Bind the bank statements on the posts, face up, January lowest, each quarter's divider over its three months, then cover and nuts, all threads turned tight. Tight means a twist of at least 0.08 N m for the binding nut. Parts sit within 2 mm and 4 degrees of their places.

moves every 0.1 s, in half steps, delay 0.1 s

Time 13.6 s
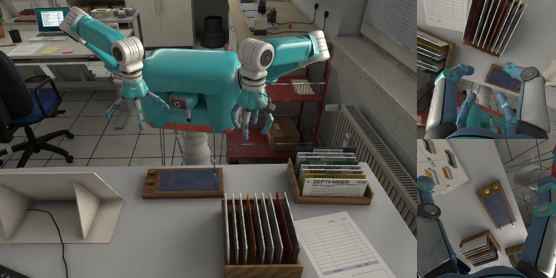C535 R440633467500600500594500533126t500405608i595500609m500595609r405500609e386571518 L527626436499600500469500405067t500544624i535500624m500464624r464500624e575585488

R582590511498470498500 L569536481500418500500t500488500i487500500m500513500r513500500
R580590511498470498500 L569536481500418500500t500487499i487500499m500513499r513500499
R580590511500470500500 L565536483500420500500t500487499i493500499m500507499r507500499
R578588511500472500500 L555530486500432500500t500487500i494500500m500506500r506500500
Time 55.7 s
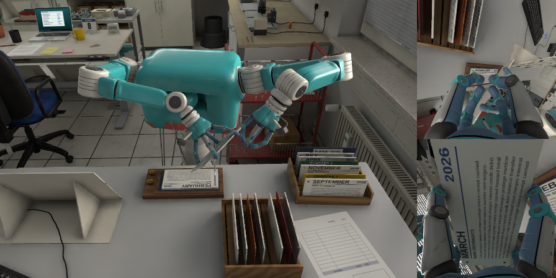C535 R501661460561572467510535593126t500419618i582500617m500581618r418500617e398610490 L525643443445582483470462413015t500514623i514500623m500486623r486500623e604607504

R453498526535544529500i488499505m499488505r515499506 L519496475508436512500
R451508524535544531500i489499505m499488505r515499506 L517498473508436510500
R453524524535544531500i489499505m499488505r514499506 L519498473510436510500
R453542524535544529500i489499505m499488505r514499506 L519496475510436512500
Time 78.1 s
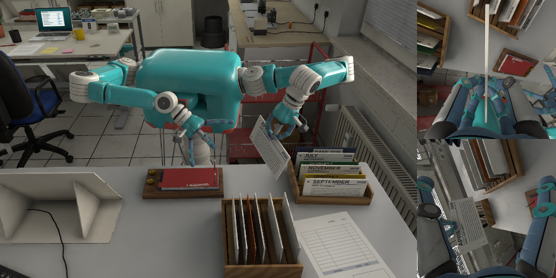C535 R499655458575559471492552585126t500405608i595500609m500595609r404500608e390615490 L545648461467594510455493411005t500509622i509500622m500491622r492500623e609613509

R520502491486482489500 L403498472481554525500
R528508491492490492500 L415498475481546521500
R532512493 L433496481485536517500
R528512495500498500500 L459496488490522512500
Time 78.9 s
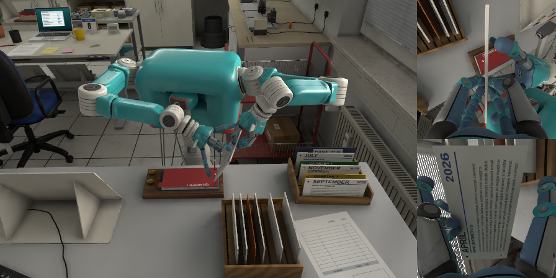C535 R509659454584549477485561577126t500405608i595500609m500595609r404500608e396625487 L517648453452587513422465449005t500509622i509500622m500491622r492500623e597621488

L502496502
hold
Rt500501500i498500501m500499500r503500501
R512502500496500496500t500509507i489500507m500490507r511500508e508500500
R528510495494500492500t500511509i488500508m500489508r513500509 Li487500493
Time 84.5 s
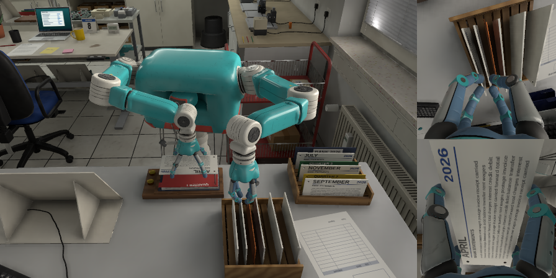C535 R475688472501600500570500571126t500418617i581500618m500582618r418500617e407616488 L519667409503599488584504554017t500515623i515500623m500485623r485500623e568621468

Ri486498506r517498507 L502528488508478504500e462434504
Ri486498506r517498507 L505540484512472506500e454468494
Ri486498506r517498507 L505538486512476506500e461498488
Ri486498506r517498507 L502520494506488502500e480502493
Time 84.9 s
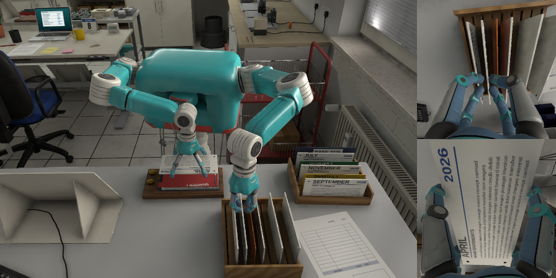C535 R475688472501600500570500571126t500418617i581500618m500582618r418500617e407616488 L519675407501600496575502567017t500515623i515500623m500485623r485500623e560611468

Ri486498506r517498507 L500504500502496500500e492502498
Ri486498506r517498507 Le496500500
Ri486498506r517498507
Ri486498506r517498507
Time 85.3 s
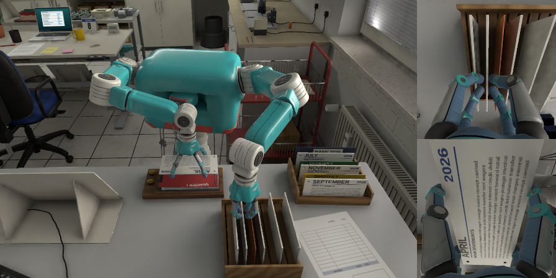C535 R475689472501600500570500571126t500418617i581500618m500582618r418500617e407616488 L519678406500600500571500571017t500515623i515500623m500485623r485500623e557611467

Ri486498506r517498507
Ri486498506r517498507 L502498502
Ri486498506r517498507
Ri486498506r517498507
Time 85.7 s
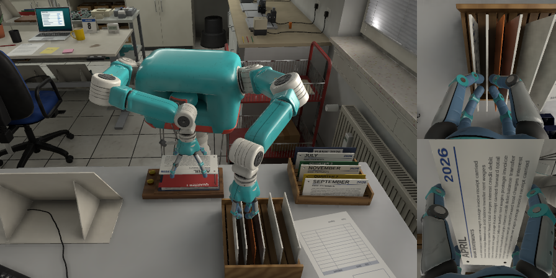C535 R475688472501600500570500571126t500418617i581500618m500582618r418500617e407616488 L519678406500600500571500571017t500515623i515500623m500485623r485500623e557611467

R502498500498502498500i486498506r517498507
R502500500496502498500i486498506r517498507
R502500500496500498500i486498506r517498507
R502498500498500498500i486498506r517498507
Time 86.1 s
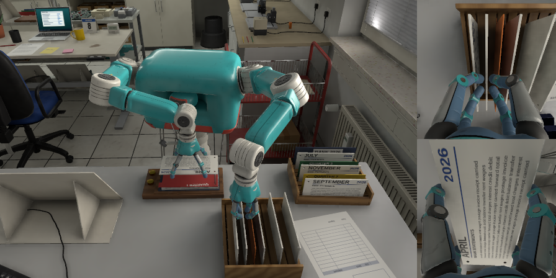C535 R476689472502600499571500571126t500418617i581500618m500582618r418500617e407616488 L520678406500600500571500571017t500515623i515500623m500485623r485500623e557611467

R500498502i486498506r517498507
R500500502i486498506r517498507
R500504502i486498506r517498507
R500508502i486498506r517498507
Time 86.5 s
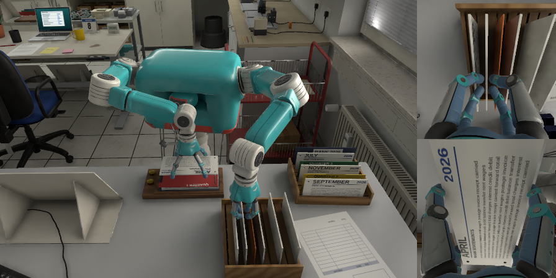C535 R476689471502600498571500571126t500418617i581500618m500582618r418500617e407616488 L520678406500600500571500571017t500515623i515500623m500485623r485500623e557611467

R500508502i486498506r517498507
R500508502i486498506r517498507
R500508502i486498506r517498507
R500506502i486498506r517498507
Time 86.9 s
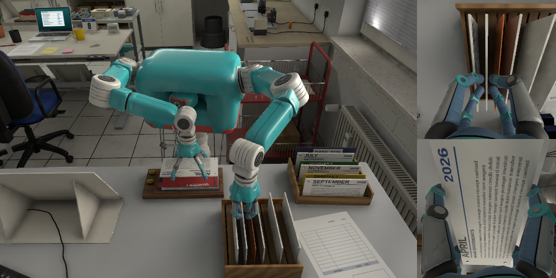C535 R476691472502600498571500571126t500418617i581500618m500582618r418500617e407618488 L520678406500600500571500571017t500515623i515500623m500485623r485500623e557611467

R500506500i486498506r517498507
R500508500i486498506r517498507
R500508502i486498506r517498507
R500506502i486498506r517498507
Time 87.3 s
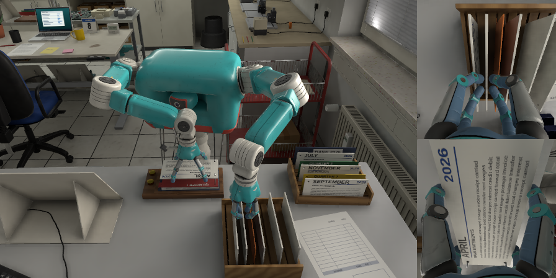C535 R476694471502600498571500571126t500418617i581500618m500582618r418500617e407619488 L520678406500600500571500571017t500515623i515500623m500485623r485500623e557611467

R500506502i486498506r517498507
R500508502i486498506r517498507 L500500502
R500508500i486498506r517498507 L500504502
R500506500t500508504i486498506r517498507 L502508500
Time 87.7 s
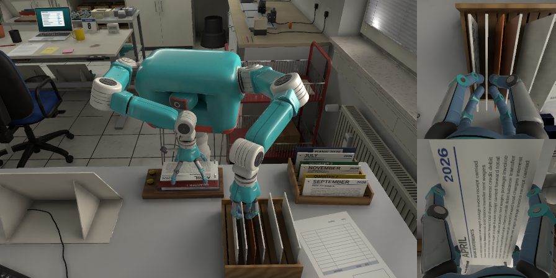C535 R476696472502600498571500571126t500418617i581500618m500582618r418500617e407620488 L520679406500600500571500571017t500515623i515500623m500485623r485500623e557611467

R500504502i486498506r517498507 L502508500
R502504502i485498506r517498507 L502508500
R502506502i486498506m500487506r517498507 L500508502
R500506502i486498506r517498507 L500508502
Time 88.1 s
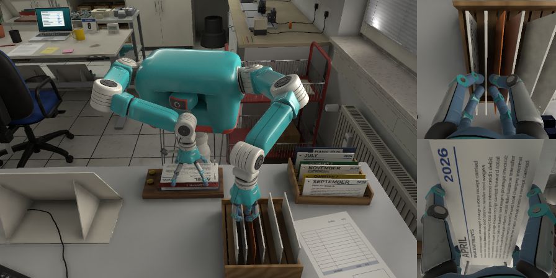C535 R476698471502600498571500571126t500418617i581500618m500582618r418500617e408621487 L520681406500600500571500571017t500515623i515500623m500485623r485500623e557612467

R500504502i486498506r517498507 L500508502
R500504502i486498506r517498507 L500508502
R500506502i486498506r517498507 L500508502
R500506502i486498506r517498507 L500506500
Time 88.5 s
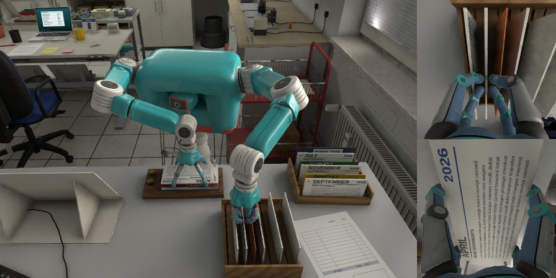C535 R476700471502600498571500571126t500418617i581500618m500582618r418500617e408622487 L520683406500600500571500571017t500515623i515500623m500485623r485500623e557613466

R500506500i486498506r517498507 L500504500
R500508500i486498506r517498507
R500506502i486498506r517498507
R500502502i486498506r517498507
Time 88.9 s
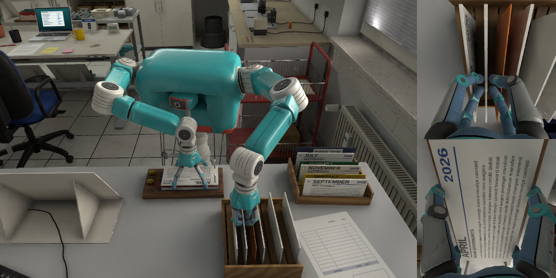C535 R476702471502600498571500571126t500418617i581500618m500582618r418500617e408624487 L520685406500600500571500571017t500515623i515500623m500485623r485500623e557614466

Ri486498506r517498507
Ri486498506r517498507
Ri486498506r517498507
Rt500506503i489498505m500490505r513498506 Lt500496500i497500500m500503500r504500500
R500494500t500502501i497499502m500497502r504499502 Lt500495500i496500500m500504500
R500492500t500499500i501500500m500501500r499500500 Lt500495500r505500500
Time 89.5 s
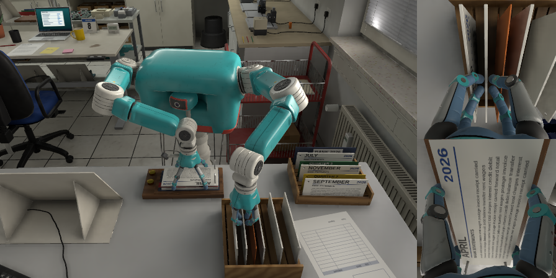C535 R476703471502600498571500571126t500417617i581500618m500582618r418500617e408624487 L520685406500600500571500571014t500514623i514500623m500486623r486500623e557614466

R500492502t500498499i502500499m500502499r498500499 L502498502t500495500i496500500m500504500r505500500
R500490502t500497498i502500498m500502498r497500498 Lt500495500i496500500m500504500r505500500
R500482502t500496497i503500497m500503497r497500497 L500498502t500500499i501500500m500499500r505500500
R500470502t500490491i512500492m500511492r490500493 L500496502t500497497i495500497m500505497r505500497
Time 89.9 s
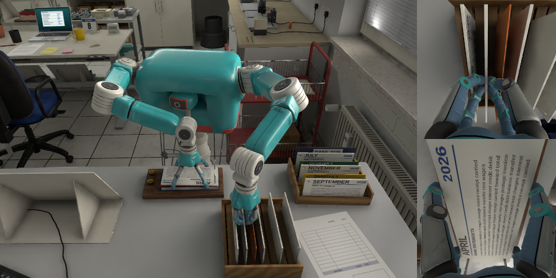C535 R476701471502600498571500571126t500414615i584500616m500585616r415500616e408623487 L520685406500600500571500571007t500509624i511500624m500488624r490500624e557614466

R500450502i511500493 L500492502t500493496i489500494m500511494r510500494
R502430502498498500500t500495495i507500495r493500495 L500484502t500489494i484500491m500515491r514500490
R504414502496494498500i502500498 L500460502i486500492m500514492r513500491
R504402500494490494500 L500436502t500491495r513500492
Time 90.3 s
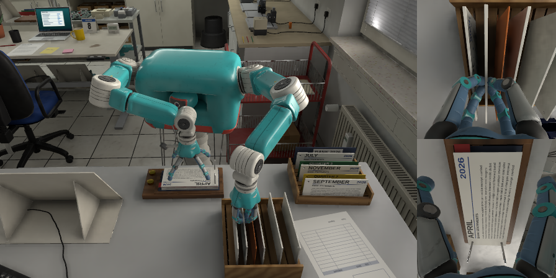C535 R476689471503600497570500572126t500405607i595500609m500595609r406500609e407617488 L520683406500600500571500571004t500508622i510500622m500490622r492500622e557614466

R504396498490486492500 L500412504
R506394498488484490500 L500396504
R508404498486482489500 L500392504
R508420498486480489500 L500400506500504502500
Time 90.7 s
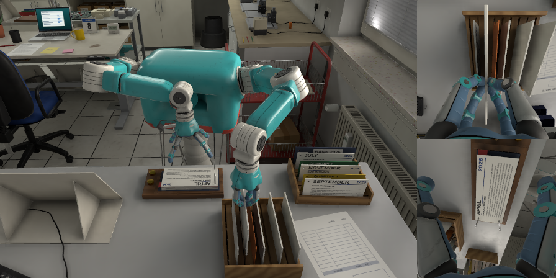C535 R477667470510599489562503578126t500406607i595500609m500595609r405500609e403606491 L520664406500600500571500571004t500508622i510500622m500490622r492500622e557606468

R508444496486480489500 L498420510500516502500
R508464496486480489500 L501444514500528504500
R508480496486480489500 L499470522500542506500
R508488496486480489500 L499486528500552508500
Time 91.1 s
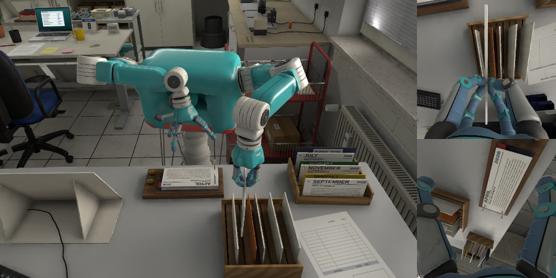C535 R479657469519596481551507586126t500406607i595500609m500595609r405500609e398601493 L520649407498600500578501562004t500508622i510500622m500490622r492500622e556600471

R508492496484480489500 L499494530500560510500
R508492496484480489500 L499498530498564510500
R508492494486480489500 L499498532496564510500
R508492496486480489500 L499498532496562510500
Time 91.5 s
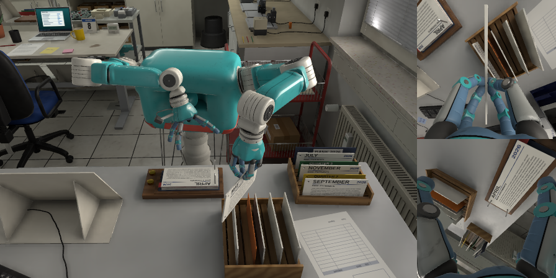C535 R481655467531591474538514591126t500406607i595500609m500595609r405500609e394602493 L519648413492600502597508523004t500508622i510500622m500490622r492500622e563600473

R508492496484480489500 L499498532494562510500
R508492496484480489500 L497496532492564512500
R508492496486480489500 L497496532492564512500e531502515
R506490494486480489500 L499498532492562512500
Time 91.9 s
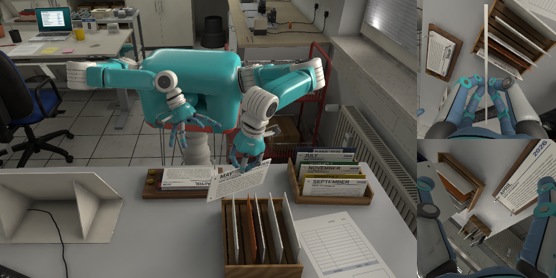C535 R483653466544584468523523594126t500406607i595500609m500595609r405500609e389605493 L519648421483599504593517469004t500508622i510500622m500490622r492500622e571601476

R506492494486480489500 L499496532490562512500
R508492496486480489500 L499498532488562512500
R508492496486480489500 L499498532488562512500
R508492496484480489500 L499496532486562513500
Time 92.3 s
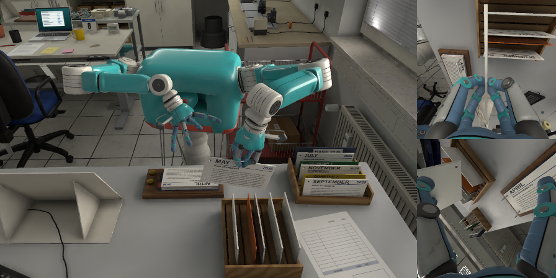C535 R485652464556576467511532594126t500406607i595500609m500595609r405500609e385609493 L519648428476597506567521429004t500508622i510500622m500490622r492500622e578603479

R508492496483480487500 L499496530485562515500
R508492494485480487500 L499498532485562515500
R508492494486480489500 L497498532484560513500
R508492494486480489500e486516501 L497496532483560515500
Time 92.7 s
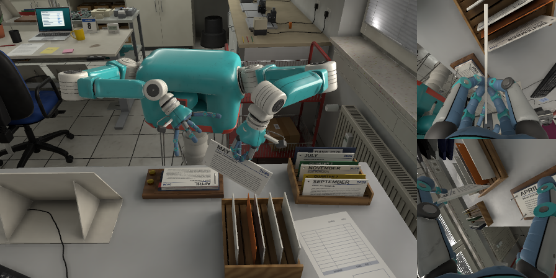C535 R487650462568566468500543590126t500406607i595500609m500595609r405500609e380614493 L518648435469595508524516404004t500508622i510500622m500490622r492500622e584606482

R508492494486480489500 L499496532481560515500
R508492494484480489500 L501498532481560515500
R508492496486480489500 L499498530479558515500e521506517
R508494496488482488500 L497498530479558517500
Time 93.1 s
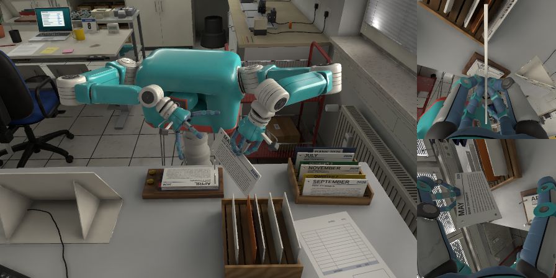C535 R489649461577557472491554584126t500406607i595500609m500595609r405500609e378618493 L518648441463592510478502402004t500508622i510500622m500490622r492500622e589608485

R516498493488484490500 L497496532477558517500
R526506493490488492500 L499498532475558515500
R544518490494492496500 L501498532475556515500
R557530486 L499496530477552515500m501512493
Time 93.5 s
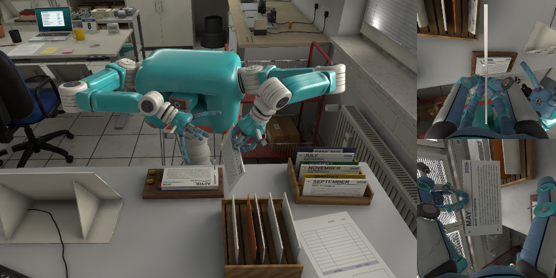C535 R493650459584549476486561578126t500406607i595500609m500595609r405500609e378624491 L517648448456589511440481423004t500508622i510500622m500490622r492500622e594610488

R565534485 L499496524480542513500
R561534486 L499498518484532511500
R546524490 L498498512492518506500
R528512495 L500496506496508502500
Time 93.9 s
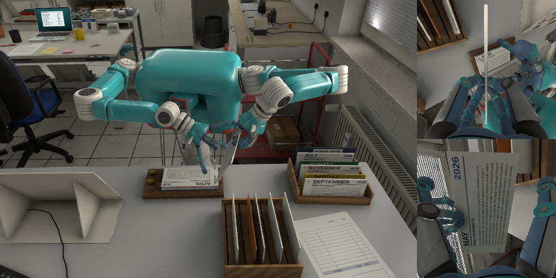C535 R507657455584550477485561577126t500406607i595500609m500595609r405500609e391629488 L517648452452587513423465446004t500508622i510500622m500490622r492500622e597612491

R512504498
hold
Lm501512493
Lm501512493
R502498502500500498500t500505505i495500503m500496503r505500503 Lm501512493
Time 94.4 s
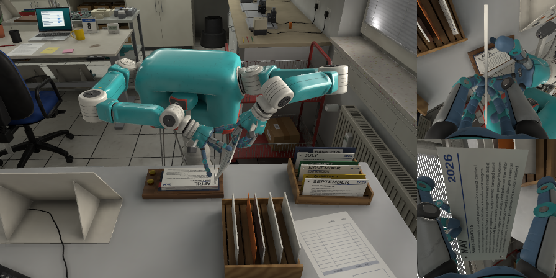C535 R509659454584549477485562577126t500406607i595500609m500595609r405500609e395631487 L517648453452587513422464448004t500508622i510500622m500490622r492500622e598613492

R516504499500500494500t500513510i488500508m500488508r513500508 Lm501512493
R530510497500500490500i488500508m500488508r512500508e520516499 Lm501512493
R522508499t500512508i488500508m500490507r512500508 Lm501512493
Rt500498499i488500508m500489507r499500499 Lm501512493
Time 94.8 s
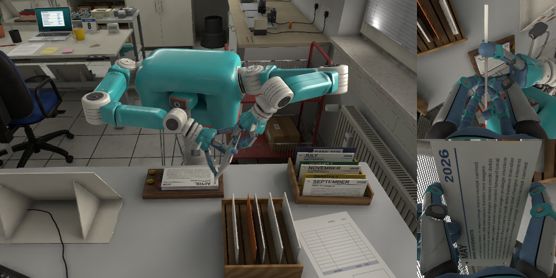C535 R513660454586545477488562577126t500416616i584500616m500585616r415500615e398633487 L517648453452587513422465448004t500508622i510500622m500490622r492500622e598612492

Rt500499500i499500501m500497502r501500501 Lm501512493
R502498502t500504502i495500502m500494503r507500504 Lm501512493
Rt500511505i491500503m500492503r516500508 Lt500492496m501512494
Rt500513506i487500505m500488505r518500508 Lm501512494
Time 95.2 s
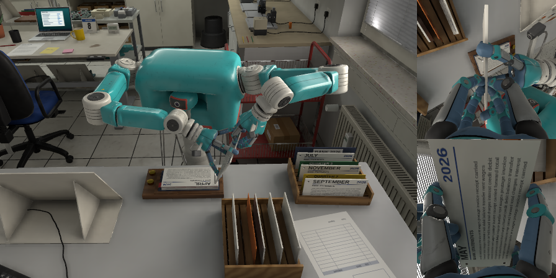C535 R513660454586545477489562577126t500416616i582500618m500582618r415500615e398633487 L517648453452587513422465448005t500508622i510500622m500490622r492500622e598612492

Ri487499505r517499507 Lm501512493
Rm499488505r515499507 Lm501513493
Rt500509504i488499505r515499506 Lm502513493
Ri488499505m499488505r515499506 Lm502513493
Lt500494496i490500494m501510495r510500494
Ri488499506m499489505r515499507 L500494502t500498499i496500498m500503498r504500498
Ri488499506m499489505r515499507 L502490502t500501500i501500500m500499500r499500500
Ri488499506m499489505r515499507 L502488500t500502500i502500500m500498500r498500500
Ri488498505m499489505r515498507 L504488500t500503500i503500500m500497500r497500500
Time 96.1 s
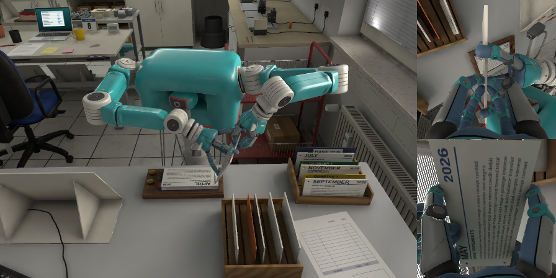C535 R513660454586545477489562577126t500418617i581500618m500581618r417500616e398633487 L517648453452587513422465448007t500509623i511500623m500489623r491500623e598612492

Ri487498505m499489505r515498507 L508482500t500504500i503500499m500497499r496500500
R500498502i487498505m499489505r515498507 L512476500500496500500
R496496504504504504500i488498505m499489504r515498506 L516478495500488502500t500503500r497500500
R488496508508510508500i488498505m499489504r515498506 L520484491500478504500t500502500i500500501m500500501r497500500
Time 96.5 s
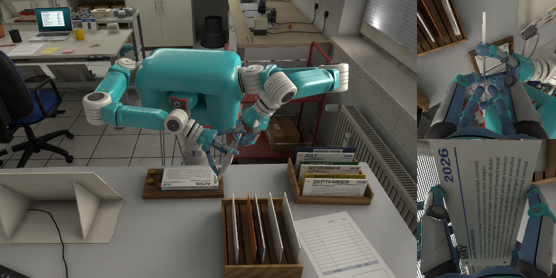C535 R513661454586546477488562578126t500418617i581500618m500581618r417500617e398633487 L519644452451586512424464446015t500513623i515500622m500485622r487500623e598611492

R476494513517520513500i488498505m499489504r515498506 L521492485500462506500t500502500i500500501
R465494517523530519500t500509505i487498506m499489505r514498507 L521496481502448508500m500500501
R457492522529540523500i487498505m499489505r514498506 L523498477504442510500
R455494526533544527500i487498505m499489505r515498506 L523498477504438510500
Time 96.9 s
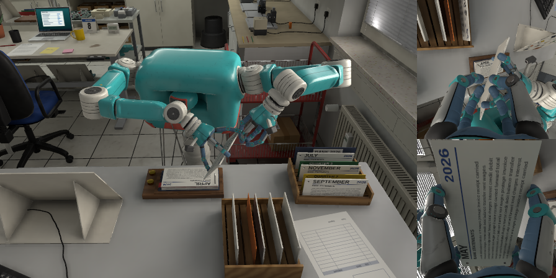C535 R507661457575559470497549587126t500418617i581500617m500581617r417500617e397628487 L523643447445584496446462425017t500515623i515500623m500485623r485500623e602610499

R453494526535544529500i487498505m499489505r515498506 L523498475504436510500
R451494528537544529500i488498505m499489505r514498506 L523498475504436510500
R451496526535544529500i488498506m499489505r514498506 L523498475506436510500
R453504524535544531500i488498506m499489505r514498506e520456509 L523496475508438510500
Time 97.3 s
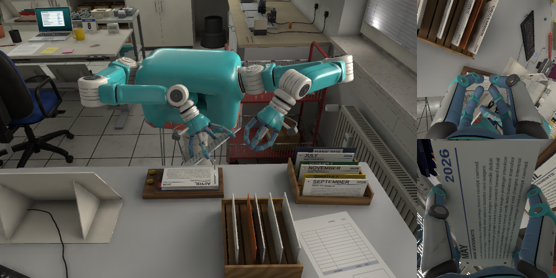C535 R497661461553578467517528594126t500418618i581500617m500581617r418500617e398617488 L528643441446581476485462409017t500515623i515500623m500485623r485500623e607610506

R453520524535544531500i487498506m499489505r514498506 L523496475510438510500
R453536524535544529500i487498506m499489505r514498506 L523498475512436510500
R453552524535544529500i487497505m499489505r514497506 L521498473512436510500
R453566522535542529500t500509504i487497505m499489505r514497506 L521496473512438512500e492492490
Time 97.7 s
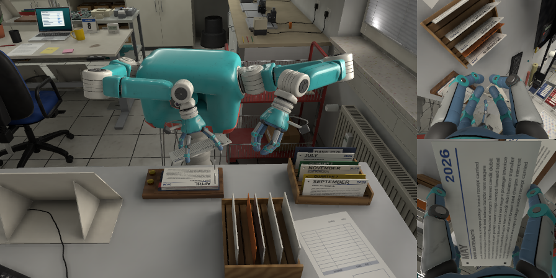C535 R485667467521596480549507587126t500418618i582500618m500581617r418500617e402611489 L534643434458580457537472412018t500515623i515500623m500485623r485500623e607609508

R461572518529536523500i487497505m499489505r514497506 L523496473514438511500e489490486
R469570513523528519500i487497506r514497506 L523496473516438509500
R480556509514518511500i487497506r514497506 L521498473516438509500
R490542504506510506500i487497506r514497506 L521496473516438511500
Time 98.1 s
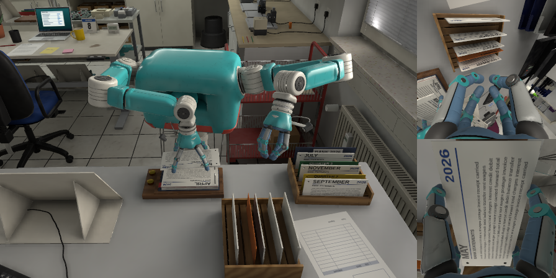C535 R476683471502600498568500573126t500418618i581500617m500581617r418500617e405617488 L539643428474583450575485436018t500515623i515500623m500485623r485500623e605608505

R496524504i487497506r514497506 L521494473518438511500
R500510502i487497506r514497506 L523496473520438509500
Ri487497506r514497506 L523500473522440509500
Ri487497506r514497506 L521506471522440511500
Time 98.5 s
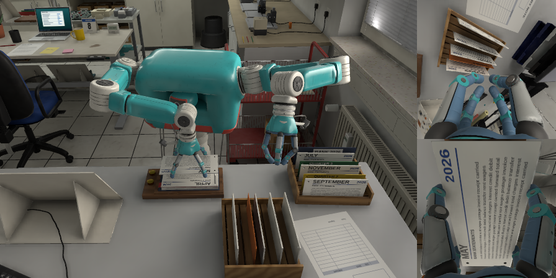C535 R476688472501600500570500571126t500418618i582500618m500581617r418500617e406621487 L544643421491589455597498476018t500515623i515500623m500485623r485500623e600607497

R500496502i487497505r514497506 L521522471522442511500
Ri487497505r514497506 L523542471524442511500e468504461
Ri487497505r514497506 L523566471526442509500
Ri487497506r514497506 L523582471526442509500
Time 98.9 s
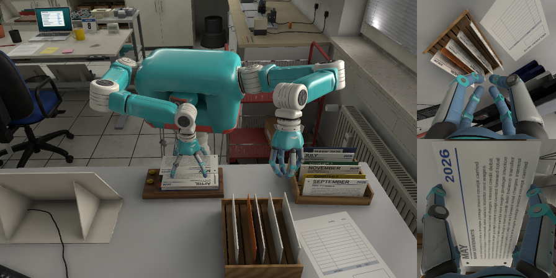C535 R476688472501600500570500571126t500418618i581500617m500581617r418500617e406621487 L549650415501596471598506521018t500515623i515500623m500485623r485500623e593608489

Ri487497506r514497506 L523592471526444511500
Ri487497506r514497506 L523592471526446511500
Ri487497506r514497506 L519580475522456507500
Ri487497506r514497506 L513560481516466505500
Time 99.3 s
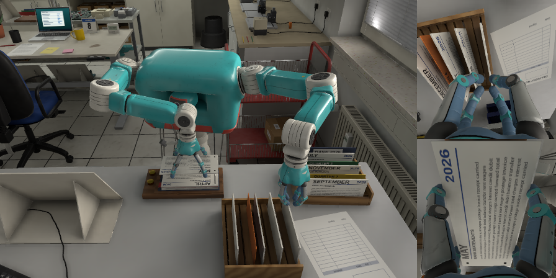C535 R476688472501600500570500571126t500418618i581500618m500581617r418500617e406621487 L554671408502600493580503560018t500515623i515500623m500485623r485500623e586615479

Ri487497506r514497506 L510536490510478504500
Ri487497506r514497506 L506516496506490502500
Ri487497506r514497506
Ri486497506r514497506
